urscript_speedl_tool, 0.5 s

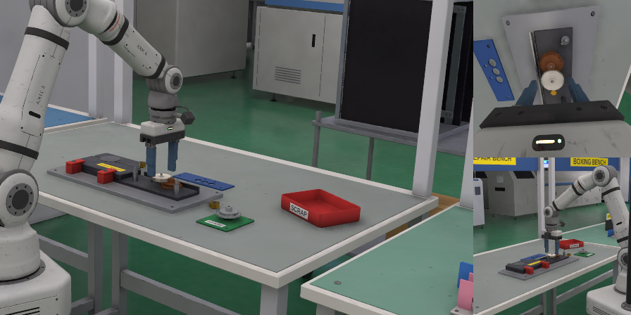R -159 529 1869, 0 100 0, -62 0 -78, 62. Camera 592, 1 25 97, 100 -5 0

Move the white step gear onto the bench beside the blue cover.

speedl(in_tool([0.000, 0.002, 0.020, 0.00, 0.00, 0.00]), a=5)
rq_move(112)
